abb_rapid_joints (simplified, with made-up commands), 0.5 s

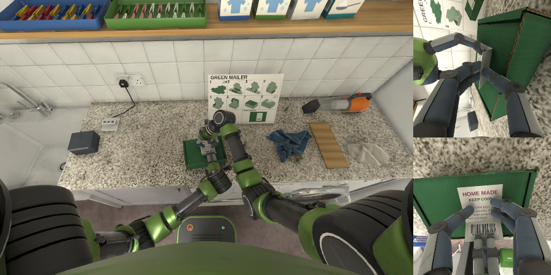R joints -18 13 86 39 -92 101, 516 -6 91, 2 0 -100, 19 -98 0, 29, tips 0 -23 145, 12 22 146, -12 23 147. L joints -54 -7 100 -26 -81 66, 455 -16 102, 91 17 -37, -37 -7 -93, 0, tips 0 7 145, 12 -6 147, -12 -7 147. Torso joints 816. Base. Head 0 60. Camera 96 0 896, 50 0 -86, 0 -100 0
T_ROB_R: MoveAbsJ [-18.1,13.5,86.4,39.4,-91.8,101.0], v10, fine, tool0;
T_ROB_R: g_MoveTo 28.7;
T_ROB_R: Set_thumb [0.0,-23.1,145.3];
T_ROB_R: Set_index [11.5,22.4,146.4];
T_ROB_R: Set_middle [-11.5,22.9,146.5];
T_ROB_L: MoveAbsJ [-53.9,-7.0,99.7,-25.5,-80.8,66.0], v10, fine, tool0;
T_ROB_L: g_MoveTo 0.0;
T_ROB_L: Set_thumb [0.0,7.0,145.0];
T_ROB_L: Set_index [11.5,-6.5,146.7];
T_ROB_L: Set_middle [-11.5,-6.6,146.6];
Set_torso [816.4];
Set_base [0.0,0.0,0.0];
Set_head [-0.1,59.9];

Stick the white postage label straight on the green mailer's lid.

T_ROB_R: MoveAbsJ [-18.1,13.2,84.8,39.3,-90.8,100.2], v20, fine, tool0;
T_ROB_R: g_MoveTo 6.2;
T_ROB_R: Set_thumb [0.0,-10.5,141.6];
T_ROB_R: Set_index [11.5,11.8,143.7];
T_ROB_R: Set_middle [-11.5,13.2,144.1];
T_ROB_L: MoveAbsJ [-53.9,-7.1,100.2,-25.6,-81.1,65.8], v10, fine, tool0;
T_ROB_L: Set_thumb [0.0,-0.2,141.9];
T_ROB_L: Set_index [11.5,-0.5,143.8];
T_ROB_L: Set_middle [-11.5,0.4,143.5];
Set_torso [815.2];
Set_base [0.0,-0.1,0.0];
